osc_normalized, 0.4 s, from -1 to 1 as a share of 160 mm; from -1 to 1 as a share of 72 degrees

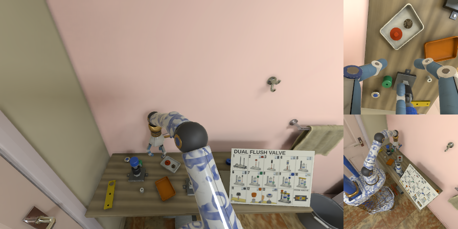R 558 225 139, -5 -2 -100, -97 25 5, 57, tips 0 -37 147, 31 18 147, -32 18 147. Base. Camera 29 150 775, 83 -1 -55, -2 -100 0

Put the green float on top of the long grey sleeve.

[0.057, 0.568, -0.143, -0.005, 0.006, 0.055, 0.19, 0.000, 0.000, 0.000, 0.000, 0.000, 0.000, 0.000, 0.000, 0.000, 0.000, 0.000, 0.000]
